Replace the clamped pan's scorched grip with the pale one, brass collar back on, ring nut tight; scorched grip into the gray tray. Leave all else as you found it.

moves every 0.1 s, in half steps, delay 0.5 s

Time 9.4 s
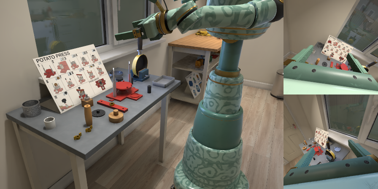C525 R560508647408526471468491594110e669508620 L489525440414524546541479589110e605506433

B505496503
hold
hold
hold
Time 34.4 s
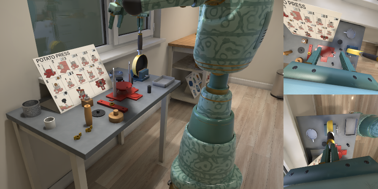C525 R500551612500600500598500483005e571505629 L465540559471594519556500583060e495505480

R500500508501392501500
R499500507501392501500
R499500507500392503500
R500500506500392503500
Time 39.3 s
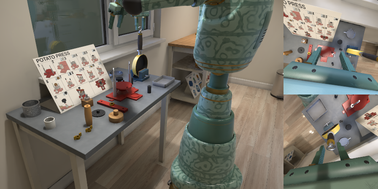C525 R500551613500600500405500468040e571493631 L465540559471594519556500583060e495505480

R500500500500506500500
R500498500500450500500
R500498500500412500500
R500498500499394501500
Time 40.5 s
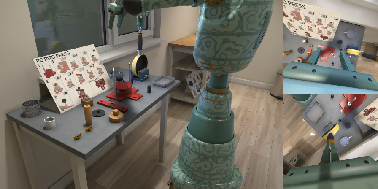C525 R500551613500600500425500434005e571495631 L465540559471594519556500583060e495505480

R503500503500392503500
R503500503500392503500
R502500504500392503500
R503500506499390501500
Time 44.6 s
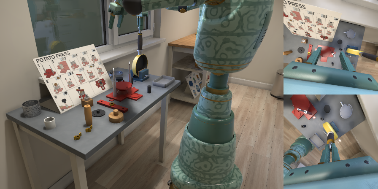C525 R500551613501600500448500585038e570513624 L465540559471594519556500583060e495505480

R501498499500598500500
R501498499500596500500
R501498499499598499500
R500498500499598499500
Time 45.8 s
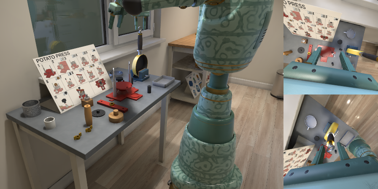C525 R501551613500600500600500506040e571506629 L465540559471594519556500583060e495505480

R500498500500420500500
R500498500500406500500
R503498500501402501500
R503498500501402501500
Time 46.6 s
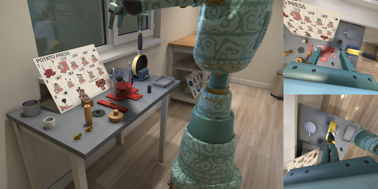C525 R500551613500600500599500515005e571507628 L465540559471594519556500583060e495505480

R504498501501404499500
R503498503501402499500
R503498503501402499500
R504498504501404501500
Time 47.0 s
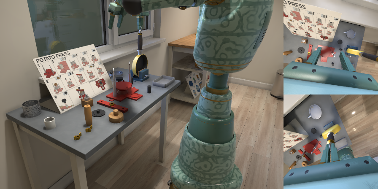C525 R500551613499600500563501578005e571509627 L465540559471594519556500583060e495505480

R504498504501410501500
R504498504501442499500
hold
hold
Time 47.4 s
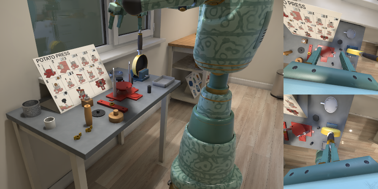C525 R500550613500600499496501600005e570511625 L465540559471594519556500583060e495505480

hold
R504482504
R506464508
R512448517503504503500
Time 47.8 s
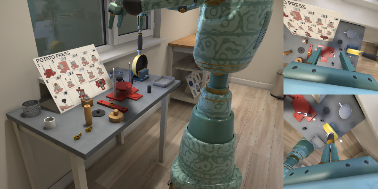C525 R500550612500600499446501584005e570513624 L465540559471594519556500583060e495505480

R521446528503508506500 L503498503500500500495
R539466552505514510500 L512498514500504500500e497492509
R553490575505518513500 L525500529500508500500e496486519
R562504588506522514500 L544500549500514500500
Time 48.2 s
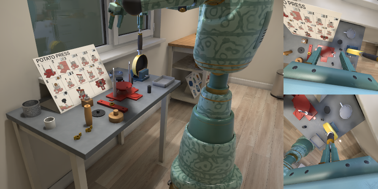C525 R501547613500600500446500584005e570510625 L465540559471594519556500583060e495505480

R564506590506524514500 L559500566500520500500
R562508588506522514500e580532558 L566502576500522500500e498488558
R562506588506522514500e581532548 L569502581500524500500e501486566
R562506588506522514500 L572502584500524500500
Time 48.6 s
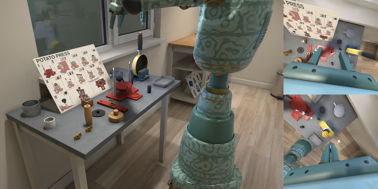C525 R509540626491600504455492589005e578510638 L469540563472594520559500581055e495504482

R564506587508522515500 L574502585501524501500
R558504579507520512500 L572502584501524501500
R550502569506518511500 L571502583501524499500
R536502553505514510500 L562504580501522499500
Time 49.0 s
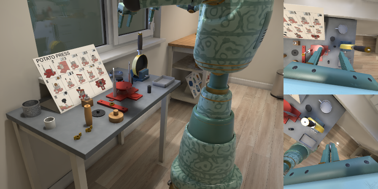C525 R521541643483598510470485594005e595517651 L481541578476594524570500571055e495502494

R522502535503508506500 L551508575500520500500
R512500517503504503500 L526514557501512501500
L501516540503506500500
L494510519
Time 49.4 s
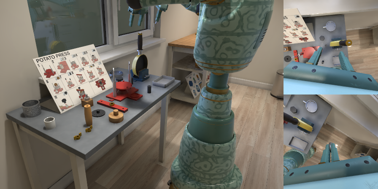C525 R533542660475595517486478597005e612521658 L496541596480594528582500558055e498501510

L496502504
hold
hold
hold
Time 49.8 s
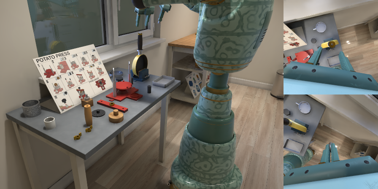C525 R536542665472594520491476597005e616522659 L503544609483594530587500549055e503502522

hold
hold
hold
L497512506500500500489
L492528514e506502514
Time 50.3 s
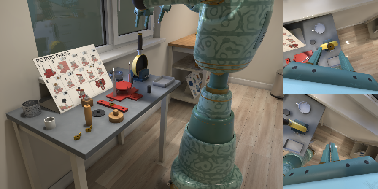C525 R536542665473594520490476597005e616522659 L502545610483594530587500549055e503503522

L491540519
L492542517
L495538511
L499528504
L500516500
hold
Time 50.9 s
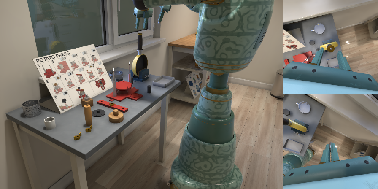C525 R536542665473594520490476597005e616522659 L501550613483594530587500549044e504504524

hold
L501498499500500500460
L501498499500500500460
L501498499500500500467
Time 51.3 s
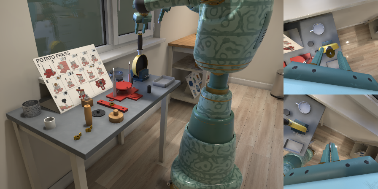C525 R536542665473594520490476597005e616522659 L500557615483594530587500549044e506508526

hold
hold
hold
L500480500
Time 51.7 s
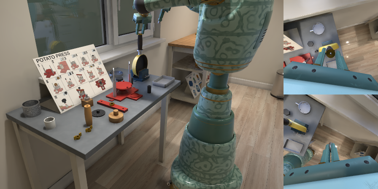C525 R536542665473594520490476597005e616522659 L500557614483594530587500549026e505508526

L500458497
L502438489499498501500
L503440476
L506494462500496500500
L508556450
L508588447499496499500
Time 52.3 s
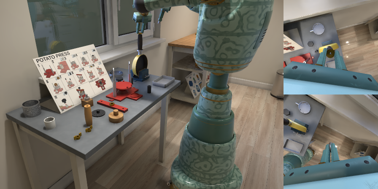C525 R536542665473594520490476597005e616522659 L500552614484594530587499549026e505505525

L507592449500494500500
L507592449500494500500e493542452
L510590449500496500500
L510592449499496499500
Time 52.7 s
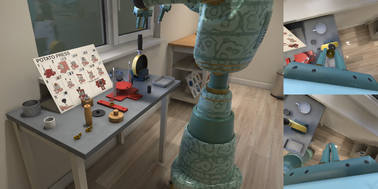C525 R536542665472594520490476597005e616522659 L501551607482594530586500551026e502504519

L507592449500496500500
L505590450500496500500e506540459
L507590452500496500500e506532464
L507592457500496500500e513538471
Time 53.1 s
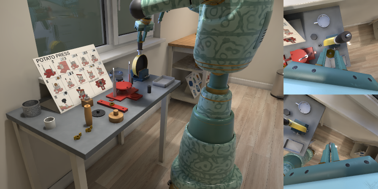C525 R536542665473594520490476597005e616522659 L502571596481594529584500554026e500515509

L506598464500496500500e519548477
L505600474e525552488
L502602483e531552496
L501598493e536550506
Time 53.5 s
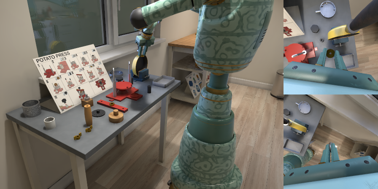C525 R536542665473594520490476597005e616522659 L504591586480594528582500557026e502524501

L503596497e539550514
L501580499e534540516
L500558500
L500538500
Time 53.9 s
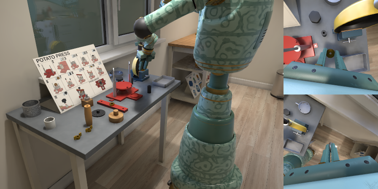C525 R536542665473594520490476597005e616522659 L504616580480594527581500559026e507534498

L500524500
L500512500
hold
hold
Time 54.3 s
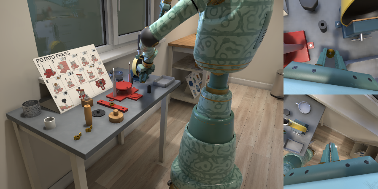C525 R536542665473594520490476597005e616522659 L505631579480594527581500559026e514543501

hold
L500498500500500500516
hold
hold
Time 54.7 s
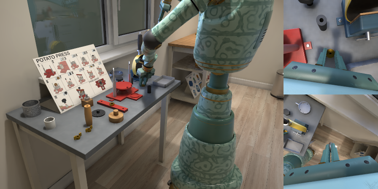C525 R536542665473594520490476597005e616522659 L505634579480594528581500559026e516545502

hold
hold
hold
L500480500
L500458500
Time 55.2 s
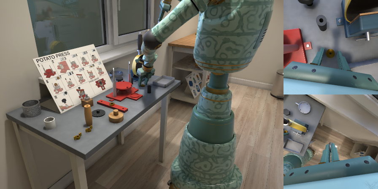C525 R536542665473594520490476597005e616522659 L505634580480594528581500559042e516545502

L500434503
L502418510500500500518
L502406524500502500500
L504406534500504500500
L504406539499506499500
L503406541499506499500
L504404542500506500500
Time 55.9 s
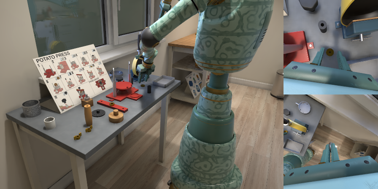C525 R536542665473594520490476597005e616522659 L505624580480594528581500559042e510539500

L506404541500506500500
L506404541499506499500
L503406541499506499500
L500410547500506500500
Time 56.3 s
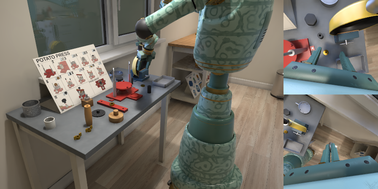C525 R536542665473594520490476597005e616522659 L505603587481594529583500556060e505529504

L495422553500504500500
L482460560
L470498565500502500500
L472514553
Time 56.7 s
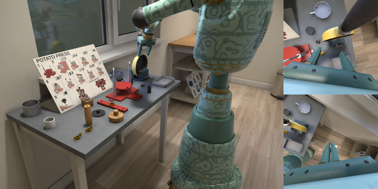C525 R536542665473594520490476597005e616522659 L506583596482594529585500552060e502518511

L480514536
L489508517
hold
hold
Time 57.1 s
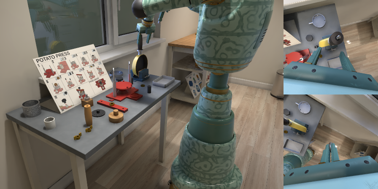C525 R536542665473594520491476597005e616522659 L504571608483594529587500550060e505512522

L500500497500500500460
L499500499500500500460
L500500500500500500460
L501500499500500500469
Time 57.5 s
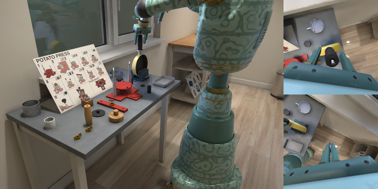C525 R536542665473594520490476597005e616522659 L500573615483594530587500549060e508513527

hold
hold
L500480500
L500456500
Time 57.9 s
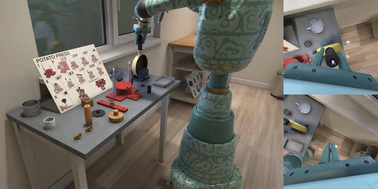C525 R536542665473594520490476597005e616522659 L500573615483594530587500549031e508513527

L500428500
L500408500
L501398499
L501394499
L506394497
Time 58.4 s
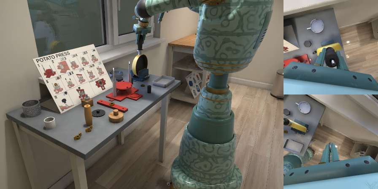C525 R536542665473594520490476597005e616522659 L500570615483594530587500549031e507511527

L513406495500504500500
L535466489500512500500
L555534480500520500500
L559576475500524500500
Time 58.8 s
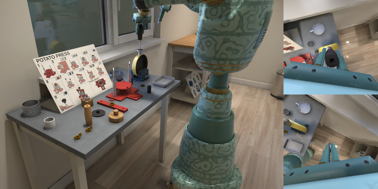C525 R536542665473594520490476597005e616522659 L500548615483594530587500549031e504498526

L557586477499522499500
L559588478499522499500
L559588478500522500500
L557588477500522500500
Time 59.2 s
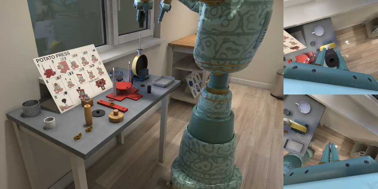C525 R536542665473594520490476597005e616522659 L505539613485594531590500544031e503494524

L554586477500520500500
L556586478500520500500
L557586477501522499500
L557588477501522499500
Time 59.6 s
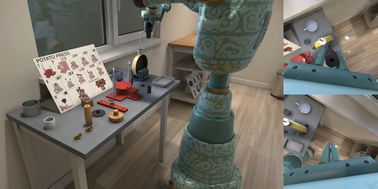C525 R536542665473594520490476597005e616522659 L517557609490594533596500528031e502505521

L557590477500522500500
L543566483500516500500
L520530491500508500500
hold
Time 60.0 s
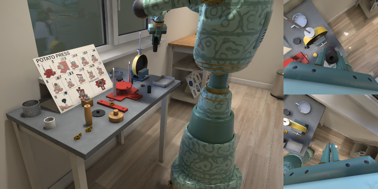C525 R536542665473594520490476597005e616522659 L529576604495594534599500513012e505516519

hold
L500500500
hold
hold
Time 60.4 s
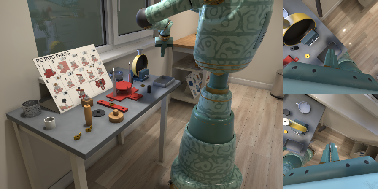C525 R536542665473594520490476597005e616522659 L539592600500594534600500499000e508525518

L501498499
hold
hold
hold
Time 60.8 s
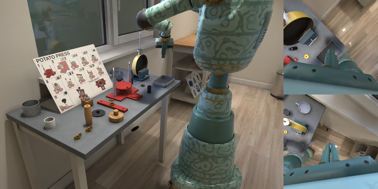C525 R536542665473594520490476597005e616522659 L539592600500594534600500499000e508525518

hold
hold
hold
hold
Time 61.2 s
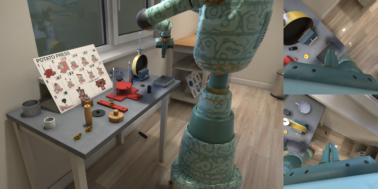C525 R536542665473594520490476597005e616522659 L539592600500594534600500499000e508525518

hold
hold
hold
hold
